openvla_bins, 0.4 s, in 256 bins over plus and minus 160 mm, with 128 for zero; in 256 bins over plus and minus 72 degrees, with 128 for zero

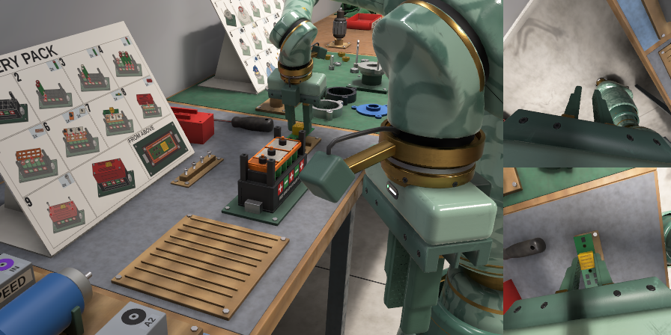R 102 -90 1189, 11 78 62, 90 19 -40, 25. L 125 111 450, 0 90 43, -19 -42 89, 21. Base. Camera 467, 0 -91 -42

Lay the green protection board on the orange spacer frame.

123 70 82 128 128 127 42 128 128 128 128 128 128 50 128 128 128
